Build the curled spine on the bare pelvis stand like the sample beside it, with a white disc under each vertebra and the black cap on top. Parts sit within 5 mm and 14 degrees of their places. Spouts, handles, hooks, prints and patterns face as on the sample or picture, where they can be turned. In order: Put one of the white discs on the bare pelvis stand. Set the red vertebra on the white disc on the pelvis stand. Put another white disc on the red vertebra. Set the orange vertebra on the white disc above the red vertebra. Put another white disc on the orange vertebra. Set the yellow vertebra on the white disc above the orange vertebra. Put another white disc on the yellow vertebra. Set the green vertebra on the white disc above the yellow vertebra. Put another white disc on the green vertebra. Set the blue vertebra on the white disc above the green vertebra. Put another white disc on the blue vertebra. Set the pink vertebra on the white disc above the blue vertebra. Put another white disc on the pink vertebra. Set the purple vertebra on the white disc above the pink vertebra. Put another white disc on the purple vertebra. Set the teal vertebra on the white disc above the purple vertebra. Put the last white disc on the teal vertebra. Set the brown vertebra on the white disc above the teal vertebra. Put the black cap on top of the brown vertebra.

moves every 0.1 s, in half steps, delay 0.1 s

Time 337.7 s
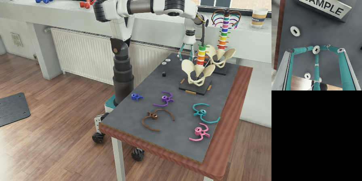C534 R584672594500600500437500423027t500480700i517510700m483510700e544558525

hold
R500490503
R498478501
R492458499499500496500
R479440495500500493500e484448482
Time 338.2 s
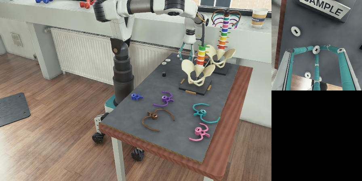C534 R584670594500600500437500423027t500480700i517510700m483510700e544557525

R456426488499500486500e471422467
R436418477502500479500
R423414462503498473500
R422408448504498472500
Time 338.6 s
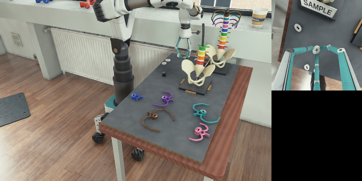C534 R577658591509600500437506423027t500480700i517510700m483510700e540545521

R433404432508498477500e405410408
R448402422510496483500
R463400416511496487500
R475400412511494492500
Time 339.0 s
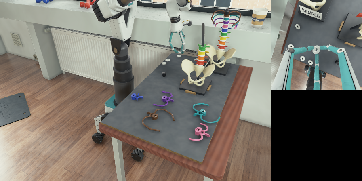C534 R568642579523597505440519422027t500480700i517510700m483510700e525529506

R485400409512494493500
R491400407514494495500
R496402406515494497500
R499402407515494497500e370528417
